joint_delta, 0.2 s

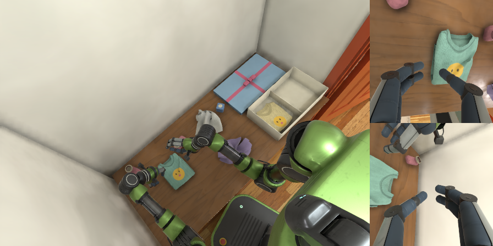R joints -1 0 121 21 -96 -11, 590 -116 196, 84 43 -34, 40 -5 91, 16, tips 0 -17 145, 12 16 146, -12 16 146. L joints -9 26 82 50 -106 100, 584 37 101, -4 -14 -99, -25 -96 14, 30, tips 0 24 146, 12 -23 147, -12 -23 147. Torso joints 586. Base. Camera 185 80 1257, 35 -29 -89, -83 -54 -15

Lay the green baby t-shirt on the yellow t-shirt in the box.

R509510482539486736501t500500500i500500500m500500500 L500500500500500500501t500500500i500500500m500500500 B500500500
